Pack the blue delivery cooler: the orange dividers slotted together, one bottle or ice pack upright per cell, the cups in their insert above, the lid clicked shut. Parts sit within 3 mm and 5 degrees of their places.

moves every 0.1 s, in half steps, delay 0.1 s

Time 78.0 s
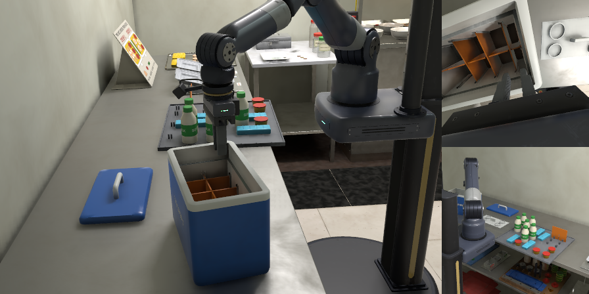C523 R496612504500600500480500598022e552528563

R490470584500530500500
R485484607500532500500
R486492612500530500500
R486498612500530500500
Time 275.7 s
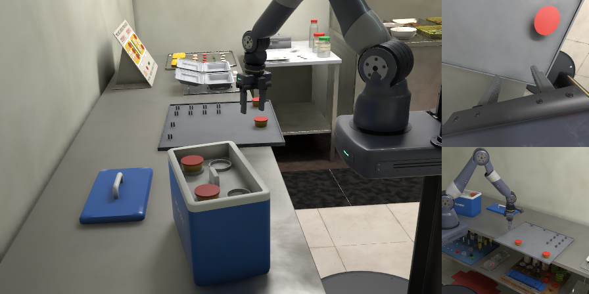C523 R525637635495600498589505545061e564512601

R533532595501532494500
R530532588501532494500
R522524562501526494500
R513516534503518497500
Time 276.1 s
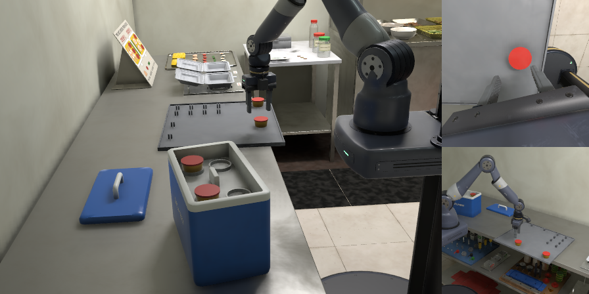C523 R532644654499600499597501524061e565521612

R506508511
hold
R500498498500500500500
R500498498
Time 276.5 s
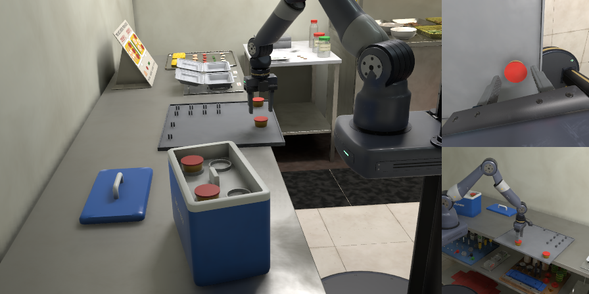C523 R533646657500600500598500518061e565522614

hold
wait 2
R501500496
R499500494
hold
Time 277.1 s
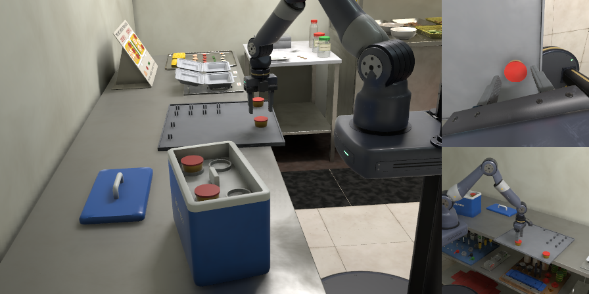C523 R533646657500600500598500518061e564522613

R500498498
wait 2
R503518497
R504538493
R503544495
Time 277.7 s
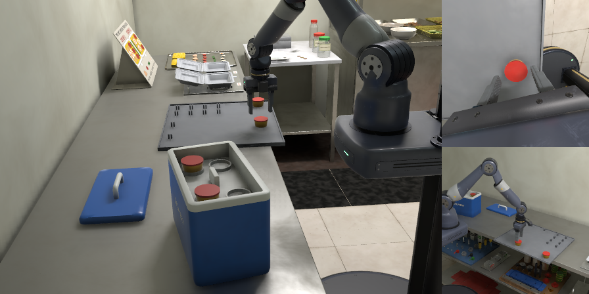C523 R533649656500600500598500518061e563524615

R501536496
R500522498
hold
hold
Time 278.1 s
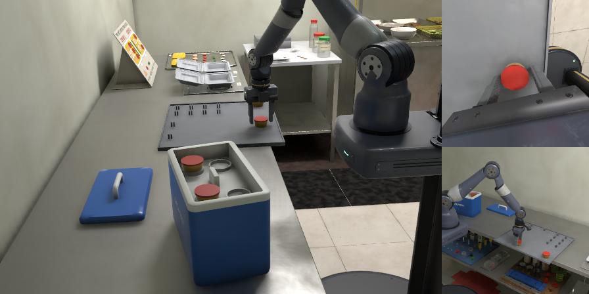C523 R533655655500600500598500518061e562527617

hold
R502498498500500500497
hold
R500498500500500500497
hold
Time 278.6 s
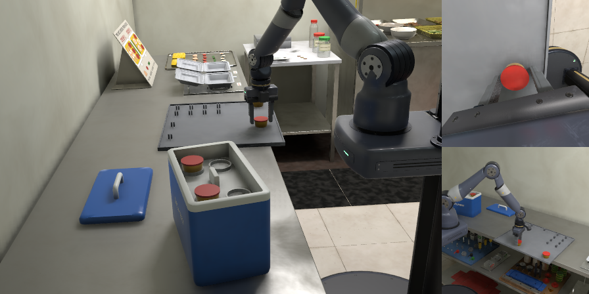C523 R533655655500600500598500518056e562527617

R500500498500500500497
hold
R502498498500500500497
hold
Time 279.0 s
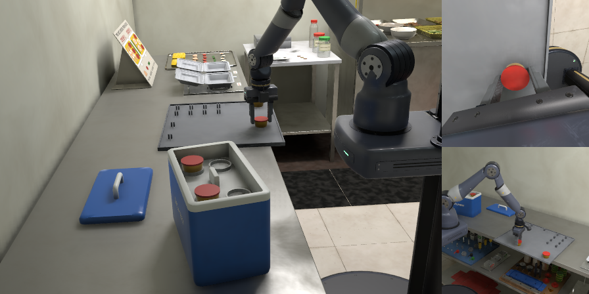C523 R533655655500600500598500518050e562527617

R500498500500500500497
hold
R499488494502498500500
R499464484502490500500
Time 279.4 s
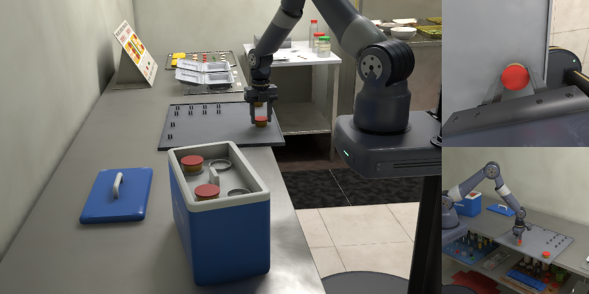C523 R533655655500600500598500518049e562526616

R496448460500482500500
R490446430500476500500
R487452407500474500500
R487456399500474500500
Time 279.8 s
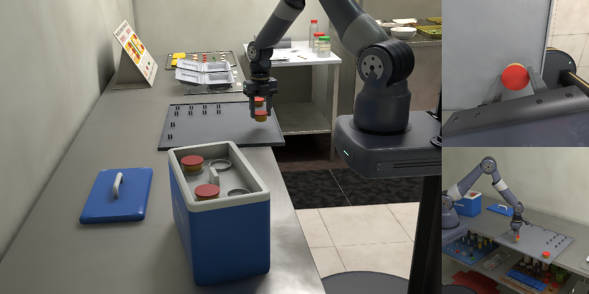C523 R532645645500600500595500532049e563516605

R487460399498474500500
R487462399498476500500
R487464399498476500500
R485466397500476500500
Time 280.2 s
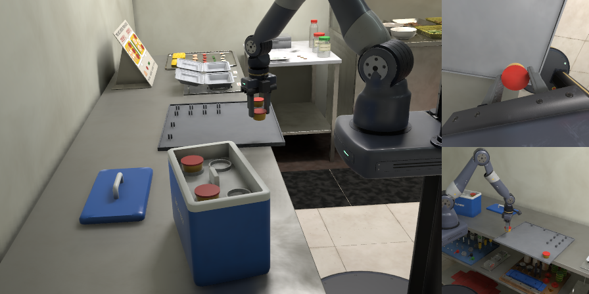C523 R528636623500600500587500549049e565506591

R485466397500478500500
R487468397498478500500
R487468399498478500500
R485468399498478500500
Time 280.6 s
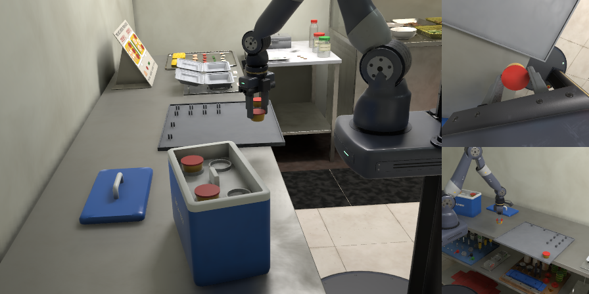C523 R525629601501600500577499564049e568500576

R485470397498480500500
R485470397498480500500
R485470397500478500500
R483470396500478502500
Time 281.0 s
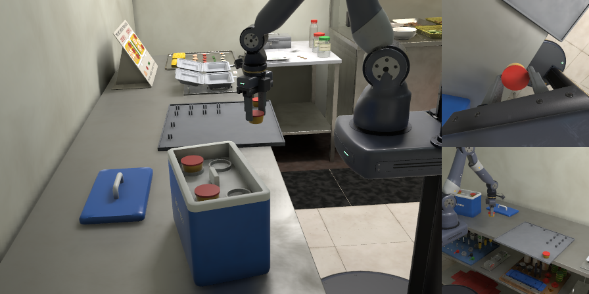C523 R522623579501600501566499575049e572496565

R485470397498480502500
R485470397498480500500
R484470394498480500500
R483472396498480500500
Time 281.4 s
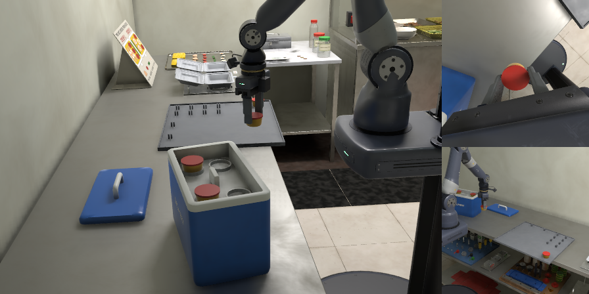C523 R519617556501600501553499585049e575495556

R483472396498478500500
R483472396498478500500
R483474396498480500500
R485474397498480500500
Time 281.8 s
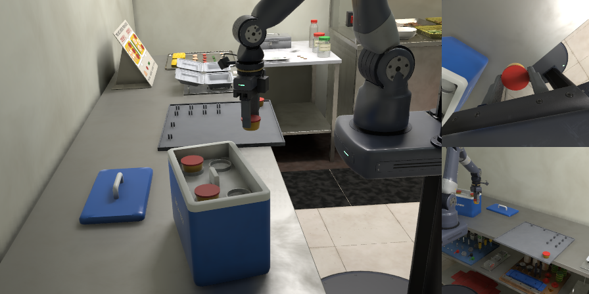C523 R516611534501600501539499592049e575495548

R485474397498478500500
R485476397498478500500
R486478395498478500500
R486478395498476502500
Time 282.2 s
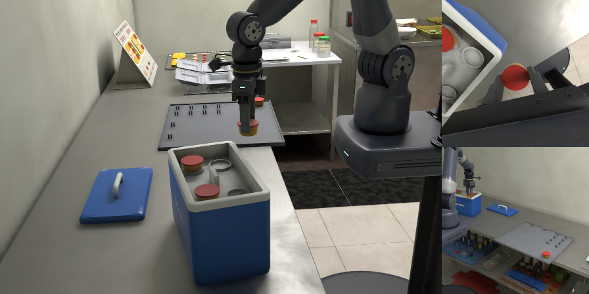C523 R512606511501600501524499597049e573498540

R486480395498476502500
R485482397500476500500
R485484397500476500500
R486488395498474500500
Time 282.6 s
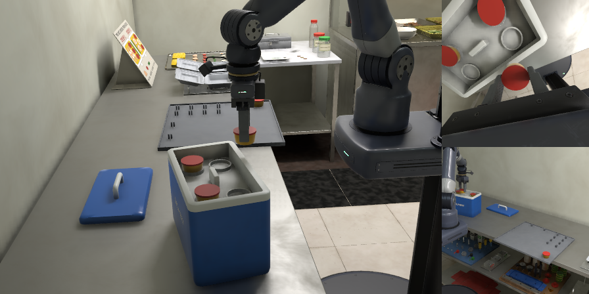C523 R509602488501600501506499600049e568503529

R488496395498472500500
R486506395498472500500
R489518416498474502500
R493530445498478502500
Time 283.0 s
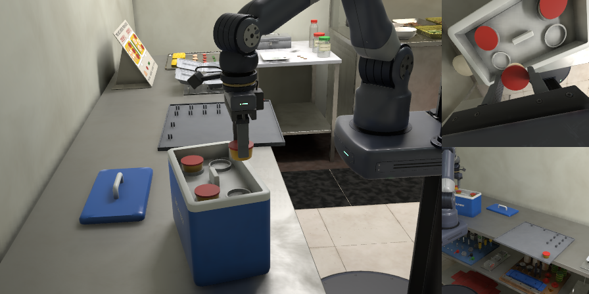C523 R506602465501600500486500599049e562512517

R497528475500484500500
R500514492
hold
R502496502498500502500
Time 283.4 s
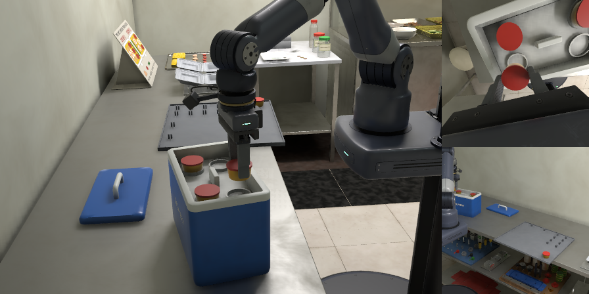C523 R505607460501600501476499597049e560515514

hold
hold
R498522508500500502500
R496542511
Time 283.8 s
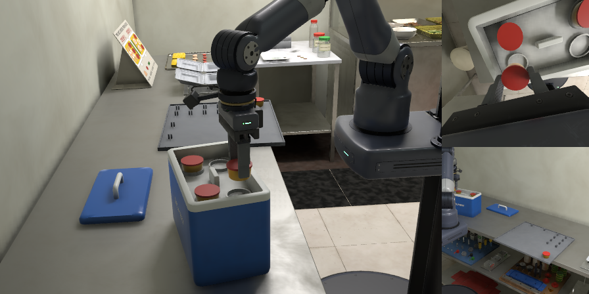C523 R505607460500600500476500597049e560515514

R496546507500500502500
R499536504
R502530502
R502524502
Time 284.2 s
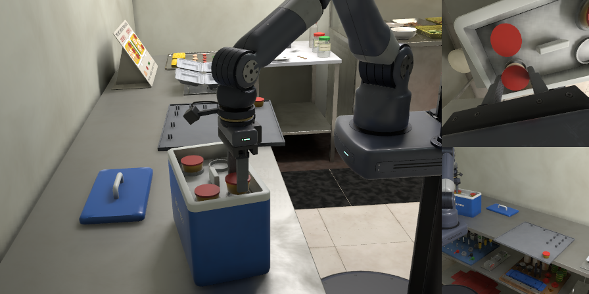C523 R504617461499600500476500597049e558517512

R502514502
hold
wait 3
R503500503
R503500505
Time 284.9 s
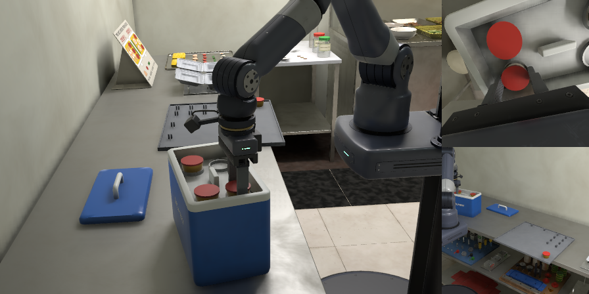C523 R504619461499600500476500597049e558518512

hold
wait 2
R502500502500500500512
hold
hold
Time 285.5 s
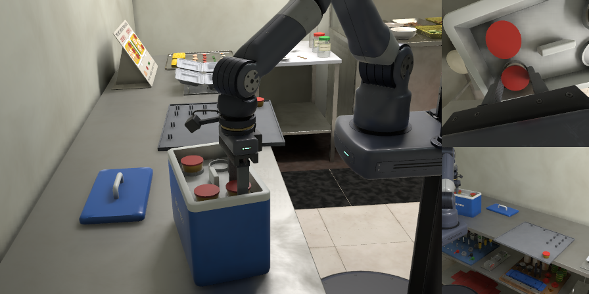C523 R504619461499600500476500597053e558518512

R502498502
R502484502
R502458502
R502440519500506500500
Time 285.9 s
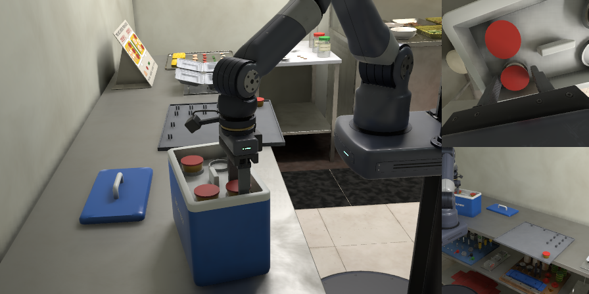C523 R504617461499600500476500597061e559516513

R508440551500518500500
R511454582502526500500
R513472603502526500500
R513488611502526500500
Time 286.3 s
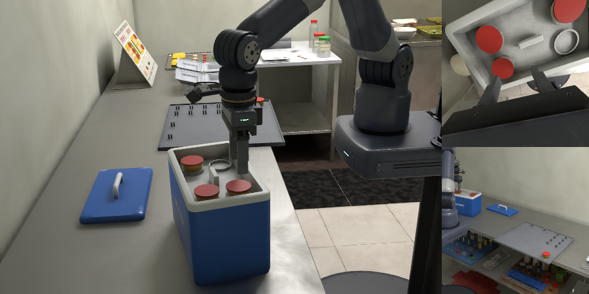C523 R506607474499600501489499599061e564507523

R514498616504524501500
R514502616504524501500
R515506614502522500500
R515508612502520500500
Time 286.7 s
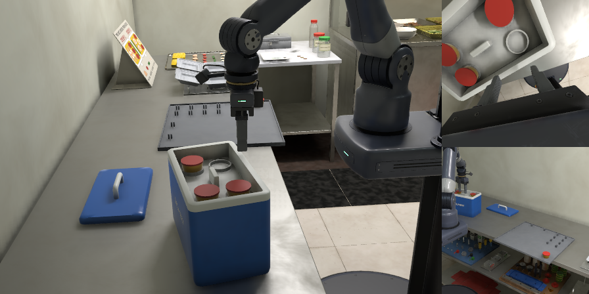C523 R509606498499600503508498600061e570500535

R515510614502520500500
R515510614504522501500
R515512614504520501500
R514514616504520501500
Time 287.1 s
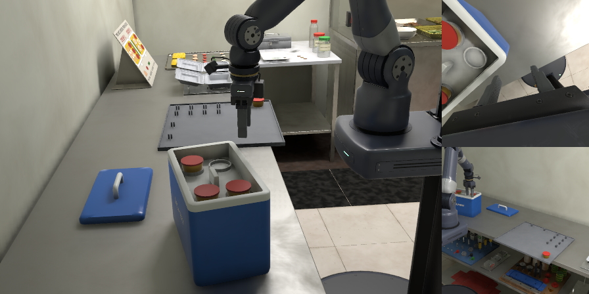C523 R512609522499600504523496597061e574496545

R515514614502520500500
R515516614502520500500
R515516614504518501500
R515516612504518501500
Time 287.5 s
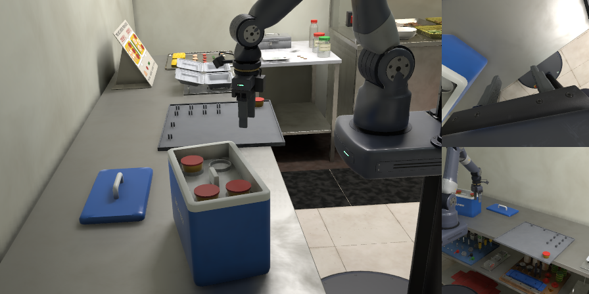C523 R515612546499600505537495593061e576495554

R513518611504520501500
R513518613503520503500
R513520613502518502500
R513520613502518500500
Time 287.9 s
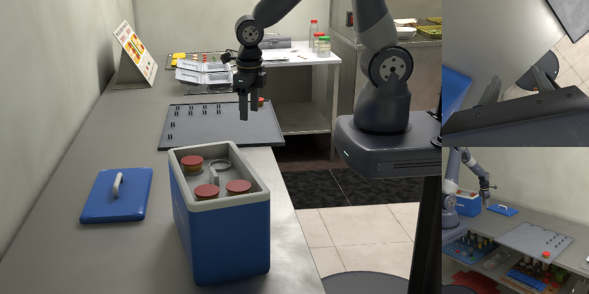C523 R518616570499600507550495586061e575495562

R513518611504518501500
R513518613504518501500
R513520611504518501500
R513520613503518503500
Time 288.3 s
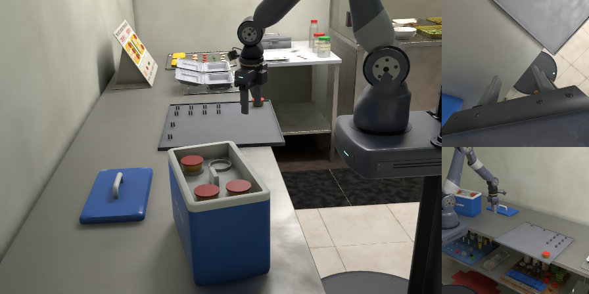C523 R521620594499600508562494579061e571497572

R513520613503518503500
R511520611503518503500
R511520611504518501500
R513520613504520501500
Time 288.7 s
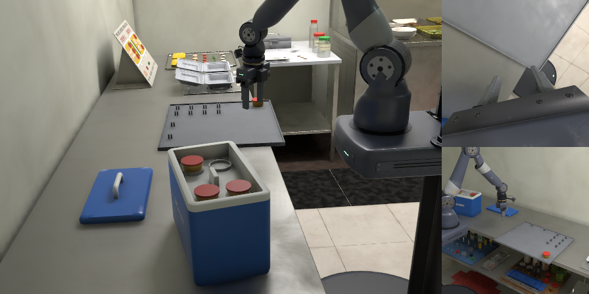C523 R524625618499600510572494569061e568502584

R513520611503518503500
R513520611503518503500
R513520613502520502500
R513520613502520502500
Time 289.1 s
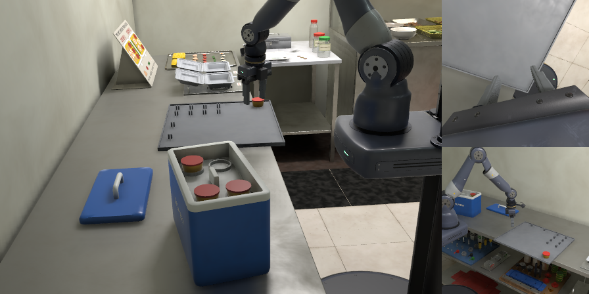C523 R527630642499599511581494558061e567509598

R513520611503520503500
R513520609503520503500
R513520609503520503500
R513522609503520503500
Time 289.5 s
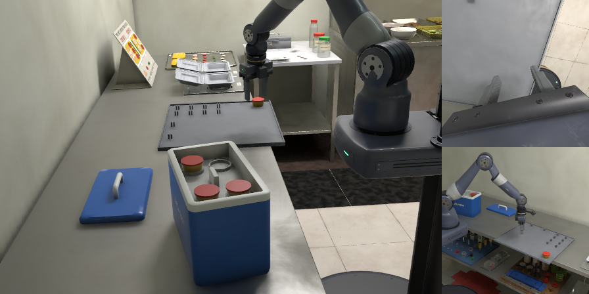C523 R530634666499599512589495545061e567519611

R513522609503520503500
R513522609503522503500
R513522609503522503500
R514522607503524503500
